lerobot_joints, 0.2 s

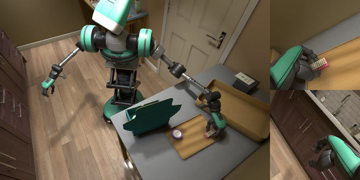R joints -40 33 41 121 31 -36 19, 360 -539 783, 27 -18 -95, 89 -34 31, 27, tips 15 26 125, 24 68 125, 6 68 125, -10 40 66, -22 39 59. L joints 24 52 22 70 45 -61 12, 529 668 864, 23 -12 -97, -77 -63 -11, 25, tips 15 -26 125, 24 -65 126, 6 -67 126, -10 -40 66, -21 -39 59. Torso joints 212. Base. Camera 968 302 1693, -64 -13 -76, -18 98 -2
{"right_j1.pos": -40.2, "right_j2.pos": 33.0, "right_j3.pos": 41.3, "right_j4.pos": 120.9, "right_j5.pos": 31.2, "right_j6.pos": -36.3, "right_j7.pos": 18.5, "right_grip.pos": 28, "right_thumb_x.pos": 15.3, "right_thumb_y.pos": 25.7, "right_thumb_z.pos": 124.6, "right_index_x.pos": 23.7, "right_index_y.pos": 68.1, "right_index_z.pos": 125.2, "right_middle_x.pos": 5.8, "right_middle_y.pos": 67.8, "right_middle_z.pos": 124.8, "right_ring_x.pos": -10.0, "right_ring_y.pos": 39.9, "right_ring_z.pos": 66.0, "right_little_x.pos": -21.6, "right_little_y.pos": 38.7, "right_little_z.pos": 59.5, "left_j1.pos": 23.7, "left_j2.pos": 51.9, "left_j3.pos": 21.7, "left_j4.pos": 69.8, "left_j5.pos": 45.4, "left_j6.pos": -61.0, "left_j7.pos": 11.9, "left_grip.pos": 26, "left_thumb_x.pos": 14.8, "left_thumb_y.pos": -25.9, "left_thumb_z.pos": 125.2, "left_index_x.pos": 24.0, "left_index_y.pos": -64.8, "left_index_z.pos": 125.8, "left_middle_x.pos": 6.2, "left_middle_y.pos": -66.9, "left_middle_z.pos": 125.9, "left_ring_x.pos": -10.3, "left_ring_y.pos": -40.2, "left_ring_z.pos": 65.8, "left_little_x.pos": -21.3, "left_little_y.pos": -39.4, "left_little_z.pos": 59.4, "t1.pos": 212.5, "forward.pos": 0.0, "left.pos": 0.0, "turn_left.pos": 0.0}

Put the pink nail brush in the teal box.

{"right_j1.pos": -40.2, "right_j2.pos": 33.0, "right_j3.pos": 41.3, "right_j4.pos": 120.9, "right_j5.pos": 31.2, "right_j6.pos": -36.3, "right_j7.pos": 18.5, "right_grip.pos": 28, "right_thumb_x.pos": 15.3, "right_thumb_y.pos": 25.0, "right_thumb_z.pos": 124.5, "right_index_x.pos": 24.5, "right_index_y.pos": 67.6, "right_index_z.pos": 125.1, "right_middle_x.pos": 5.5, "right_middle_y.pos": 67.9, "right_middle_z.pos": 125.0, "right_ring_x.pos": -10.0, "right_ring_y.pos": 40.0, "right_ring_z.pos": 65.1, "right_little_x.pos": -21.4, "right_little_y.pos": 38.7, "right_little_z.pos": 59.5, "left_j1.pos": 23.7, "left_j2.pos": 51.9, "left_j3.pos": 21.7, "left_j4.pos": 69.8, "left_j5.pos": 45.4, "left_j6.pos": -61.0, "left_j7.pos": 11.9, "left_grip.pos": 10, "left_thumb_x.pos": 15.8, "left_thumb_y.pos": -33.9, "left_thumb_z.pos": 123.2, "left_index_x.pos": 23.0, "left_index_y.pos": -61.8, "left_index_z.pos": 124.8, "left_middle_x.pos": 6.2, "left_middle_y.pos": -61.9, "left_middle_z.pos": 123.9, "left_ring_x.pos": -10.3, "left_ring_y.pos": -40.2, "left_ring_z.pos": 63.8, "left_little_x.pos": -21.3, "left_little_y.pos": -39.4, "left_little_z.pos": 57.4, "t1.pos": 212.4, "forward.pos": 0.0, "left.pos": 0.0, "turn_left.pos": 0.0}
